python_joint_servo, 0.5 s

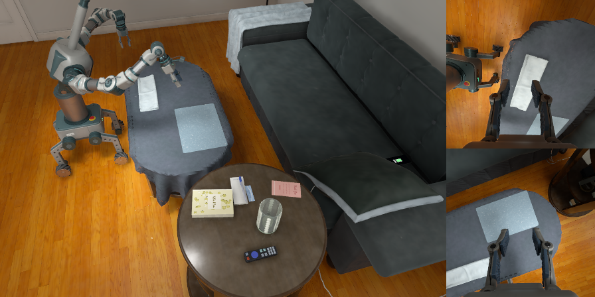R joints 139 45 -65 51 65 -103 20, 724 -496 465, 40 -15 -90, -34 -94 0, 45. L joints 131 61 -74 125 109 -107 -12, 457 255 312, 0 -1 -100, 99 17 0, 42. Torso joints 27. Base. Camera 545 -1921 1521, 20 63 -75, 96 -29 1
right.servo_j([2.424, 0.786, -1.135, 0.893, 1.132, -1.803, 0.346])
right.gripper.move(0.045)
left.servo_j([2.290, 1.071, -1.284, 2.187, 1.907, -1.871, -0.217])
left.gripper.move(0.042)
torso.move(0.027)
base.move(0.000, 0.000, 0.000)

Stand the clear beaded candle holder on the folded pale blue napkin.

left.servo_j([2.290, 1.070, -1.284, 2.187, 1.907, -1.871, -0.217])
base.move(-0.015, -0.097, 0.035)
